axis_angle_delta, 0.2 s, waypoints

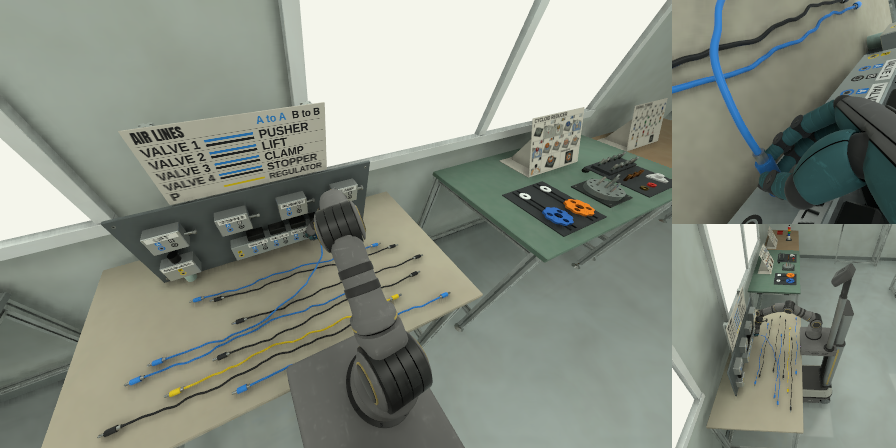R 586 -37 83, 34 -22 -91, -3 97 -24, 8, tips 13 30 104, 20 50 105, 5 49 105. Base. Camera 12 127 760, 64 -28 -72, -40 -92 0

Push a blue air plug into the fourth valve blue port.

position: 1.2 -0.2 0.0; rotation: -0.02 -0.04 1.00 1.3; gripper: 0.0; thumb: 0.2 2.5 -1.2; index: -0.3 -1.5 -0.6; middle: 0.0 -1.5 -0.7
base: 0.0 0.0 0.0
